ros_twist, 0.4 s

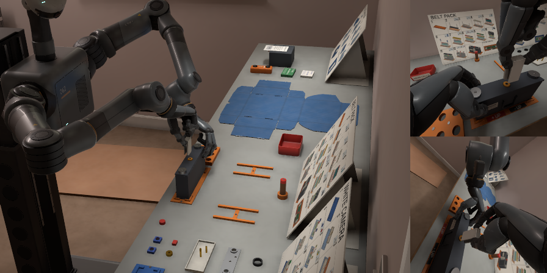R 504 -24 1010, 26 -2 -96, 32 95 7, 9, tips 17 27 123, 25 61 125, 6 45 64, -14 42 57. L 516 49 918, -1 -50 -86, -100 3 -1, 34, tips 16 -19 123, 26 -70 124, 6 -69 124, -14 -43 56. Base. Camera 929 -1412 1789, -23 85 -47, 97 24 -3

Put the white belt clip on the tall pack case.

right_twist: {linear: {x: -0.053, y: 0.003, z: -0.071}, angular: {x: 0.00, y: 0.00, z: 0.08}}
right_gripper: {position: 0.000}
right_thumb: {thumb_x: 0.000, thumb_y: 0.000, thumb_z: 0.000}
right_index: {index_x: 0.000, index_y: 0.000, index_z: 0.000}
right_middle: {middle_x: 0.000, middle_y: 0.000, middle_z: 0.000}
right_ring: {ring_x: 0.000, ring_y: 0.000, ring_z: 0.000}
left_twist: {linear: {x: 0.000, y: 0.000, z: 0.000}, angular: {x: 0.00, y: 0.00, z: 0.00}}
left_gripper: {position: 0.019}
left_thumb: {thumb_x: 0.000, thumb_y: 0.000, thumb_z: 0.000}
left_index: {index_x: 0.000, index_y: 0.000, index_z: 0.000}
left_middle: {middle_x: 0.000, middle_y: 0.000, middle_z: 0.000}
left_ring: {ring_x: 0.000, ring_y: 0.000, ring_z: 0.000}
cmd_vel: {linear: {x: 0.000, y: 0.000}, angular: {z: 0.000}}
